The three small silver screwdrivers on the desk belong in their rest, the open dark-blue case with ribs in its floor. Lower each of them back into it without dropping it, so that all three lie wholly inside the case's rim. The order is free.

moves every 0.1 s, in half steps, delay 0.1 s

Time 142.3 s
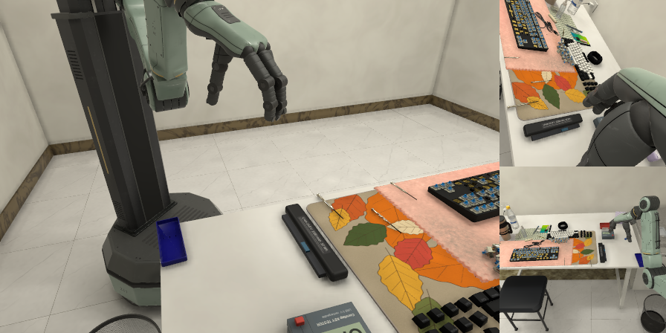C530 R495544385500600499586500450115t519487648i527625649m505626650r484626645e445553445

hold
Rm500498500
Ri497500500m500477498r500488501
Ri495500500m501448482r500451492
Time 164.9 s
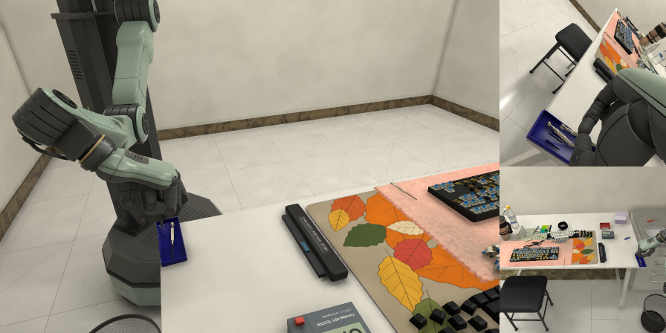C530 R454596368508599486596496527000t522545628i525563630m508554576r486551567e416574441

R502514501503500504500
R503530499503500506500
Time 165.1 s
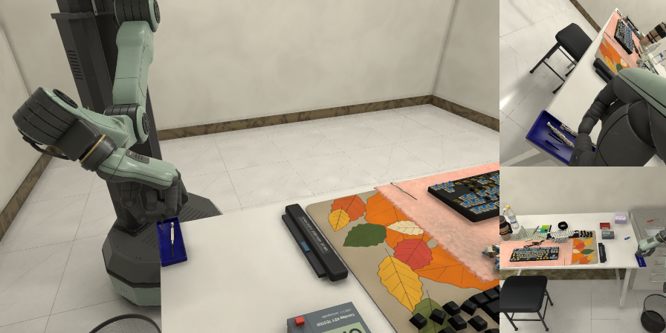C530 R454596368508599487596496527000t522545628i525563630m508554576r486551567e416574441

R503536499503500506500
R500534500503500506500
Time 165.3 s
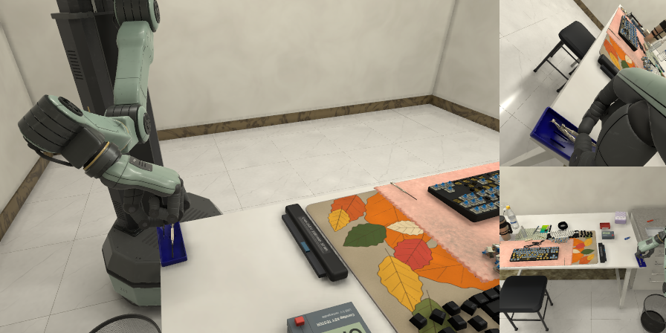C530 R455600368505599488596498527000t522545628i525563630m508554576r486551567e417574441

R500526500
R500516500
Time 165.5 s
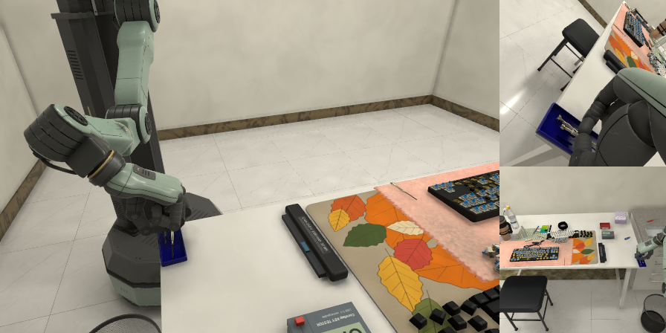C530 R454604368503599490596500527000t522545628i525563630m508554576r486551567e418575441

R500510500
Rt500504499i501496498
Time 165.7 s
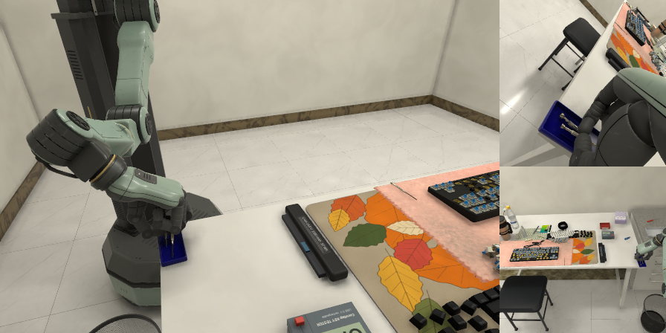C530 R454605368503599490596500527000t522545628i525563630m508554576r486551567e418575441

Rt500501499i500499499
R500500500t500499500i500501500
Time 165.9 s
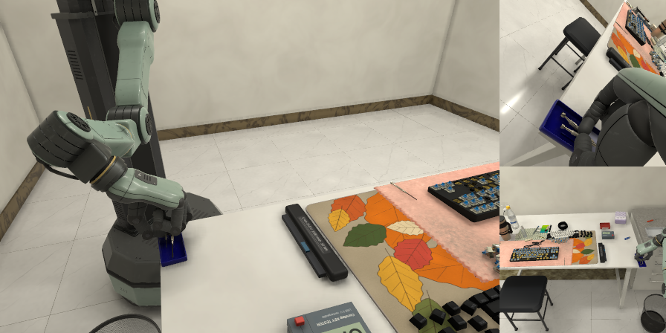C530 R455606368503599489596500527000t522546629i525563631m508554576r486551567e418575442

hold
Rt500498500i500501500
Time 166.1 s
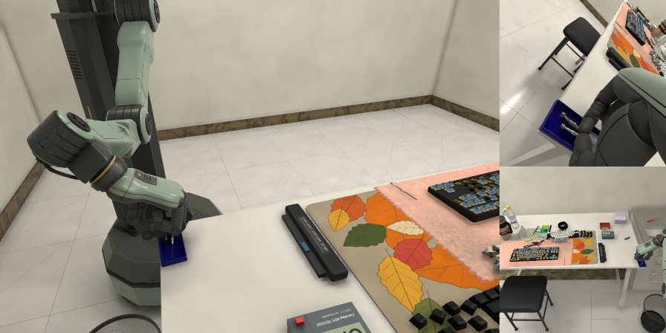C530 R455606368503599489596500527000t522545628i525564630m508554576r486551567e418575442

Rt500496500i499506500m500499504r500498504
Rt500494500i499508500m500498508r500497507
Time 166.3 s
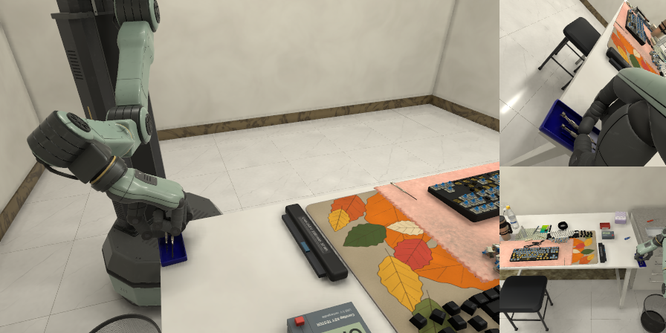C530 R455606368503599489596500527000t522544628i525564630m508554576r486551567e418575442

Rt500496500m500498509r500498509
Rt500499500m500500507r500499507
